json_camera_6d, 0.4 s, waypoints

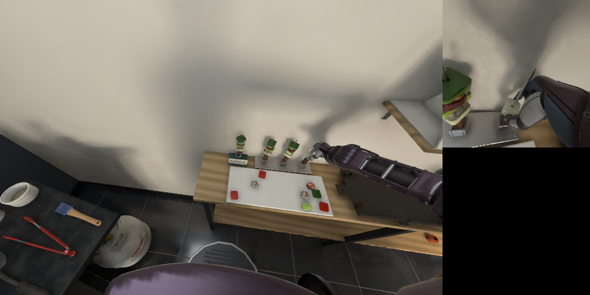R 394 33 659, -25 40 88, 61 -64 47, 17, tips 13 18 104, 13 58 106, 6 38 53, -8 36 47, -18 35 43. Base. Head 8 52. Camera 649, 0 -62 -79
{"arm": {"position": [0.394, 0.033, 0.659], "rotation": [-0.748, -0.658, 0.087, 0.614, -0.637, 0.467], "gripper": 0.017, "thumb": [0.013, 0.018, 0.104], "index": [0.013, 0.058, 0.106], "middle": [0.006, 0.038, 0.053], "ring": [-0.008, 0.036, 0.047], "little": [-0.018, 0.035, 0.043]}, "base": [0.000, 0.000, 0.000], "head": [0.140, 0.906]}

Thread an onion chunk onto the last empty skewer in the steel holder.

{"arm": {"position": [0.409, 0.045, 0.650], "rotation": [-0.748, -0.658, 0.088, 0.614, -0.636, 0.467], "gripper": 0.022, "thumb": [0.013, 0.016, 0.104], "index": [0.012, 0.062, 0.106], "middle": [0.006, 0.037, 0.055], "ring": [-0.008, 0.035, 0.049], "little": [-0.017, 0.033, 0.044]}, "base": [0.000, 0.000, 0.000], "head": [0.140, 0.906]}
